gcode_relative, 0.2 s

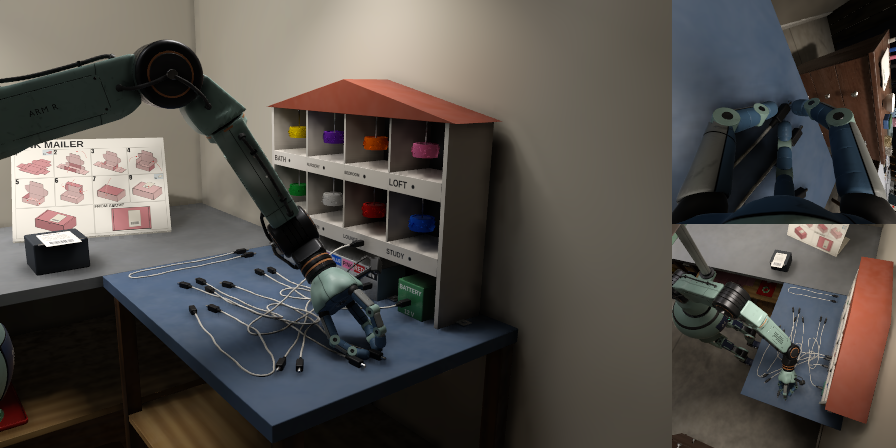R 575 -286 19, 13 -76 -64, -81 -46 37, 20, tips 0 -17 146, 16 9 147, -15 10 146. Base. Camera -17 -975 454, 58 78 -24, 80 -59 1

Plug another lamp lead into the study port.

G91 G1 X0.0 Y0.0 Z0.0 A0.0 B0.0 C0.0 S10.4
M100 (thumb) 0.0 10.2 -0.6
M100 (index) -9.1 -4.0 0.0
M100 (middle) 9.3 -5.8 -0.6
